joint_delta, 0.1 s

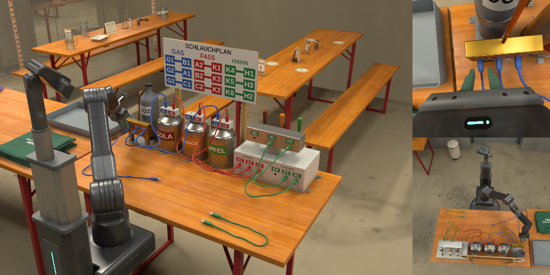R joints -47 62 41 -21 60 54, 683 470 121, 43 1 -90, 1 -100 0, 29. Torso joints 374. Base. Camera -946 -1060 1099, 76 48 -43, 53 -85 -1

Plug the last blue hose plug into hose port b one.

R482438551494521525503 B500500500
